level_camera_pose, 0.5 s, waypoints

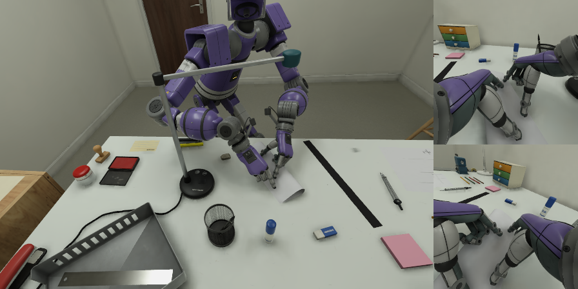R 128 586 483, 35 93 14, 37 0 -93, 71, tips 15 -12 123, 15 105 124, 7 43 74, -10 40 66. L 147 579 522, -55 82 -17, -28 1 96, 72, tips 15 12 123, 15 -105 124, 6 -44 74, -10 -40 66. Camera 602, -6 66 75, 100 8 0
R532646371535593514537500407071t500500500i500500500m500500500r500500500 L537645381445582483472501596072t500500500i500500500m500500500r500500500

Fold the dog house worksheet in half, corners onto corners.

R532648371535593514537500407071r500500499 L537645381445582482471501596072i500499500
